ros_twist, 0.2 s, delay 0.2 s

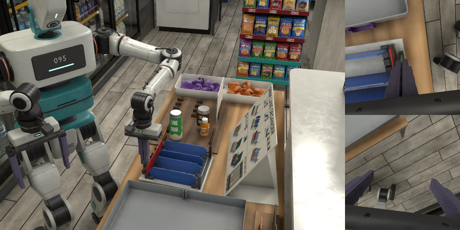R 518 -245 237, 0 0 -100, 0 -100 0, 128. L 474 137 63, 0 0 -100, -83 -56 0, 2. Base. Camera 1419 -470 968, -67 52 -53, 62 78 -1

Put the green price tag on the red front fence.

right_twist: {linear: {x: 0.000, y: 0.000, z: 0.000}, angular: {x: 0.00, y: 0.00, z: 0.00}}
right_gripper: {position: 0.128}
left_twist: {linear: {x: 0.000, y: 0.000, z: -0.021}, angular: {x: 0.00, y: 0.00, z: 0.00}}
left_gripper: {position: 0.000}
cmd_vel: {linear: {x: 0.000, y: 0.000}, angular: {z: 0.00}}
